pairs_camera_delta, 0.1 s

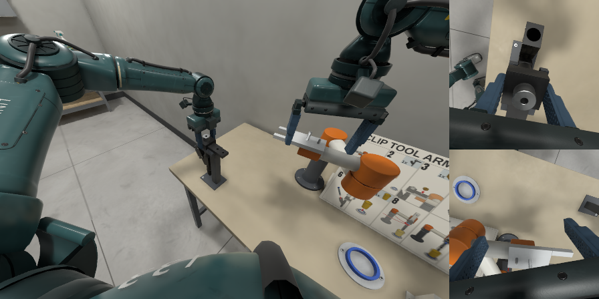R 199 -14 316, 0 76 65, -97 -17 19, 110. L -69 -31 574, 0 76 66, 70 -47 54, 52. Base. Head 15 41. Camera 565, 0 -76 -65

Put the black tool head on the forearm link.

R: position x=+0 y=+0 z=-1 rotation rx=+0.1 ry=+0.0 rz=+0.0 | L: position x=-7 y=-13 z=-1 rotation rx=+0.3 ry=+0.1 rz=-0.1 grip=-10 | base forward=+0 left=+0 turn_left=+0.0
